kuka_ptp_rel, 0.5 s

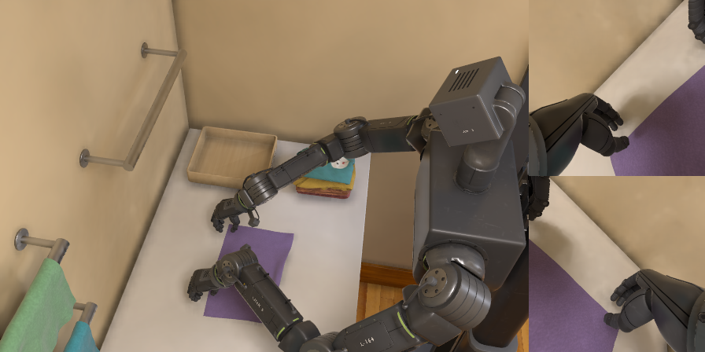R joints 45 32 -65 84 25 -58 52, 592 -142 835, 0 0 -100, 100 6 0, 20, tips 12 23 105, 18 56 105, 3 56 106, -10 56 102, -24 58 91. L joints 37 14 -49 78 11 -66 44, 594 62 835, 0 1 -100, -100 5 0, 18, tips 12 -24 104, 17 -55 105, 3 -55 106, -10 -56 102, -23 -57 92. Torso joints 786. Base. Camera 302 765 2121, 13 -65 -75, -98 -20 0

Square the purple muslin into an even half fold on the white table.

R: PTP_REL {A1 -0.50, A2 -0.89, A3 -0.19, A4 -2.07, A5 -0.64, A6 1.53, A7 -0.12}
R: GRIP(20.4)
L: PTP_REL {A1 -0.26, A2 -0.60, A3 -0.21, A4 -2.15, A5 -0.52, A6 1.89, A7 0.06}
L: GRIP(18.0)
